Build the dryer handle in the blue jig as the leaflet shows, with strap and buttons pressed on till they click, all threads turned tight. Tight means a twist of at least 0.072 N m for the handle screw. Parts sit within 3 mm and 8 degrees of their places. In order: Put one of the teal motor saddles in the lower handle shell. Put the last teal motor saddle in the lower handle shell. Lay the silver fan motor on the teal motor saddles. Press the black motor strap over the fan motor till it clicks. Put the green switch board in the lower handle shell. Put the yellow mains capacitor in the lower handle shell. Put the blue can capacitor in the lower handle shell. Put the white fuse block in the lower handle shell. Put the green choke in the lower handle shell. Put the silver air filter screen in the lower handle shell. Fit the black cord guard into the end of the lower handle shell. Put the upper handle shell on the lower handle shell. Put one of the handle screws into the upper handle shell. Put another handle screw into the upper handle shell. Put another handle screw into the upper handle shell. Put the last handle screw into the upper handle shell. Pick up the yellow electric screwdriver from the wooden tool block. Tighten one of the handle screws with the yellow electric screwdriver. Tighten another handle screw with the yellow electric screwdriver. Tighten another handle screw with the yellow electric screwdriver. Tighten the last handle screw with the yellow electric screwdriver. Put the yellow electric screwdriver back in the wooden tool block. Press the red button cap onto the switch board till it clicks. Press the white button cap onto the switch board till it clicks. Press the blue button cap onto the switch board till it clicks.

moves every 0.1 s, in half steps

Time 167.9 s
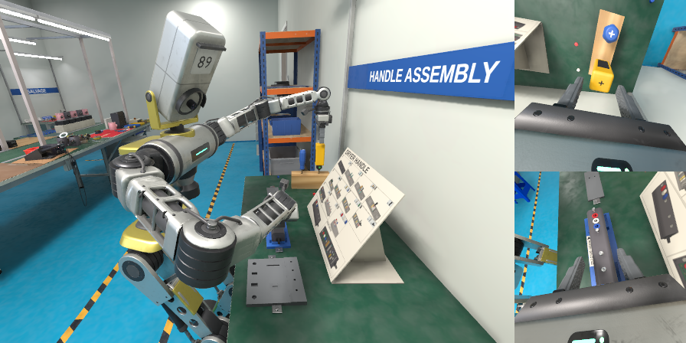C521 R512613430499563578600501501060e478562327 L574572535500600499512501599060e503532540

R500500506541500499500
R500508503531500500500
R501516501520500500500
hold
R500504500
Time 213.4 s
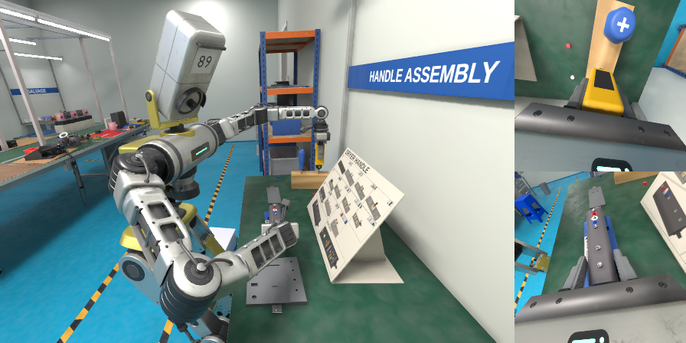C521 R513622431499548588600500501056e469580327 L574593535501600500512500599053e501539544

L500500500
hold
hold
hold
R500496500 L499498501
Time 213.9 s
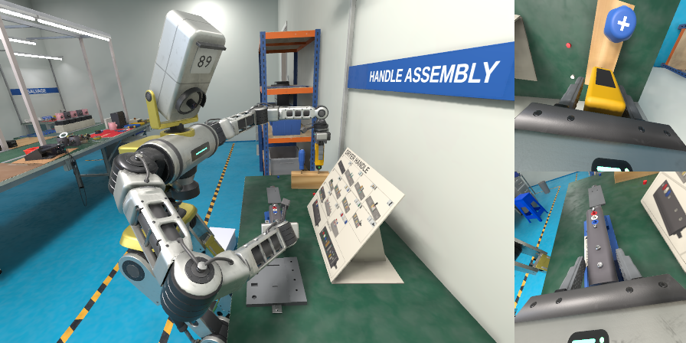C521 R513622431499548588600500501056e470579327 L574593535501600500512500599058e501539544

R500474500 L499478501
R500448500e507464487 L500452500
R499420493499502501500 L501422499
R497406483493506504500 L500402497
R493412459482512507500 L494398486500502500500
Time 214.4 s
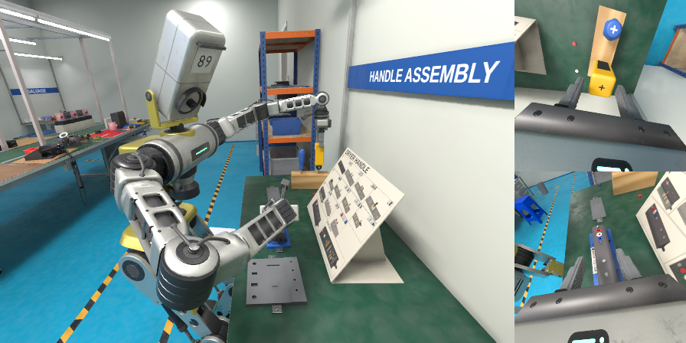C521 R512604428501552586600502498056e471568323 L574575535502600500512500599058e502534542

R489432435469520511500 L486410469500506500500
R486460418460524514500 L475456438501510501500e492482500
R485484411457526517500 L465504414500512503500e489496508
R485498408457528517500 L464542409500512503500e490510513
R485504408457528517500 L468560419500512503469e496520510
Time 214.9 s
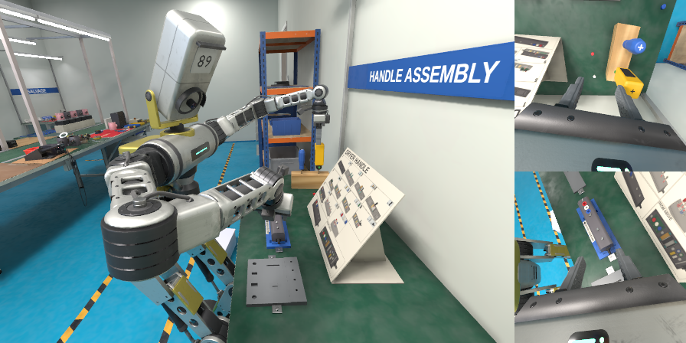C521 R508596405510579560596509472056e462546314 L566571516501600500522500598058e501531542

R482504408456528518500 L476576445499508501500e496522510
R482504408456528518500 L487586467499506501500
R482502405457528517500e477460497 L494592486
R481502404456526518500e483468497 L497594494
R481500407455526517500e489472500 L500594500
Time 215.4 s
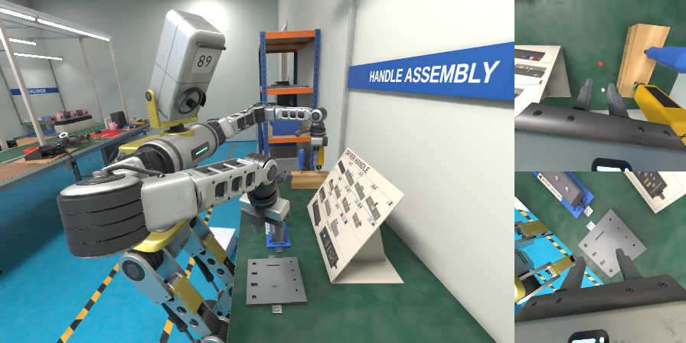C521 R503597380507597522583507445056e455536312 L563595509500600500525500597027e500537544

R482502411457526517500 L500592500
R485512431467520513500 L499594501
R489520455477514508500 L500592500
R494516477489506506500 L500588500
R499506493 L501582501e511518492
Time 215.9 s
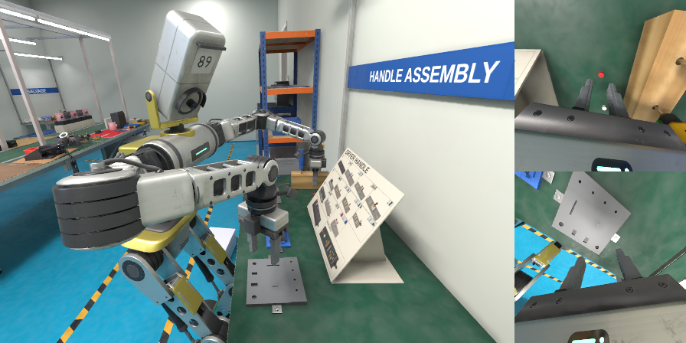C521 R500599367500600500575500434056e454533312 L563619510499600500525500597027e502545544

L500562500e513512490
L501538499e506506494
L500518500
hold
hold
hold
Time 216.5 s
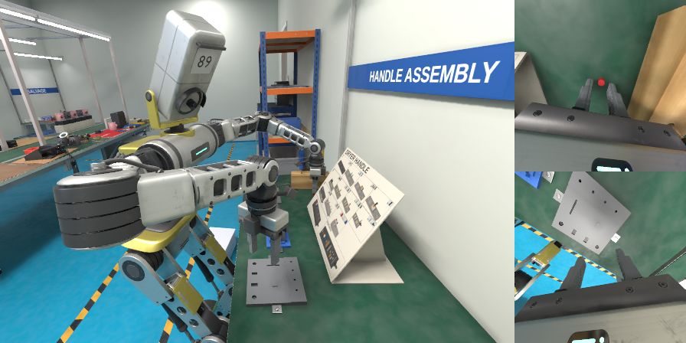C521 R500599367500600500575500434056e454533312 L563627510500600500525500597027e504547542

L500500500
hold
L499500501
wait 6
L500512500
L500522503
L500522503
L500514500
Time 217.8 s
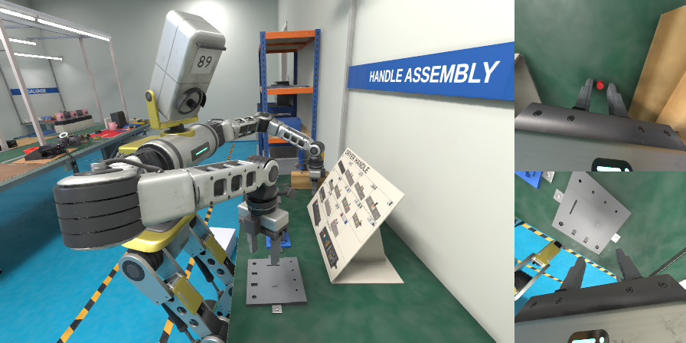C521 R500599367500600500575500434056e454533312 L563630510500600500525500597027e505548542

hold
hold
L500500500500500500480
hold
hold
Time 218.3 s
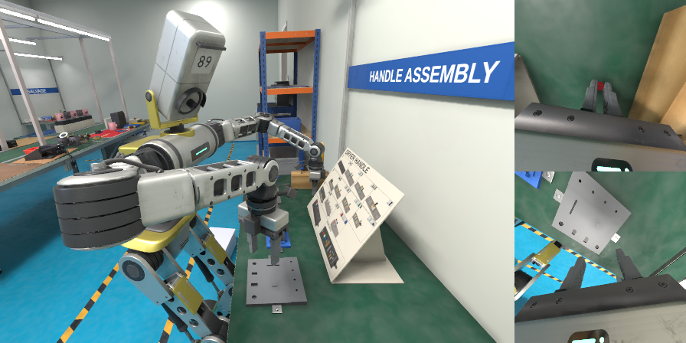C521 R500599367500600500575500434056e454533312 L563631510500600500526500597012e505548542

hold
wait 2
L499478501
L497456500
L492438491500506500500
L480434480500514500500
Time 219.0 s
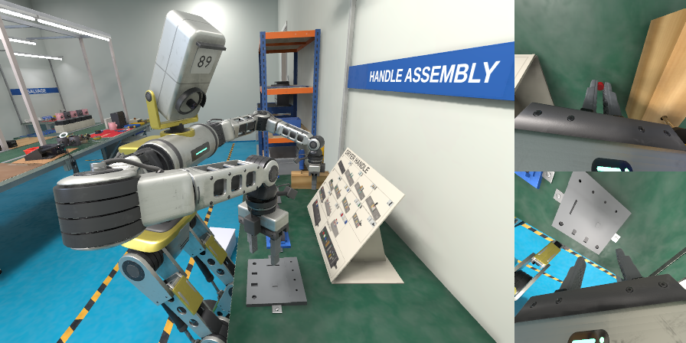C521 R500599367500600500575500434056e454533312 L562621509500600500528500596011e503546544

L461448460500530500500
L442470442500544500500e487490510
L431488430500552500500e491490506
L427496429500554500500e497490500
L427496429499554501500e503496497
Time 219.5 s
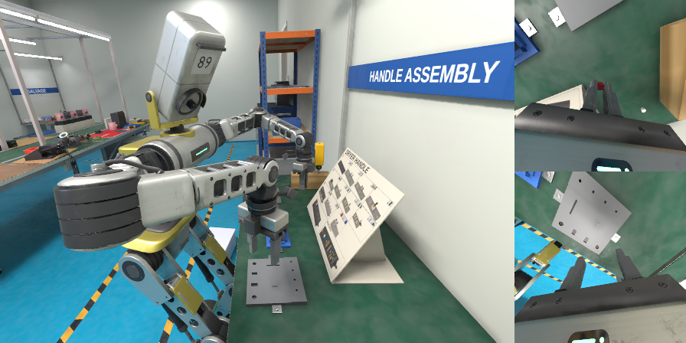C521 R500600367500600500575500434056e454534312 L545615492501600500566499575011e499543546

L430494429499554501500
L430496429500554500500
L428498427500552500500
L428496427499552501500
L428496430500554503500e536486465
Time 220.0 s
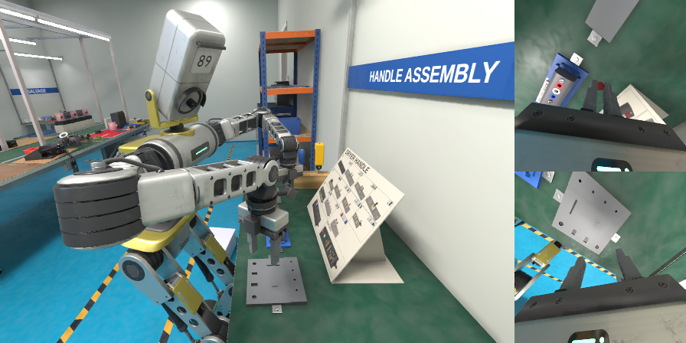C521 R500599367500600500575500434056e454533312 L526613473500600500594500534011e504542542

L430496432501552501500e543482452
L432498435500548500500e543486449
L451508450499536501500
L470520470499524501500
L486516486
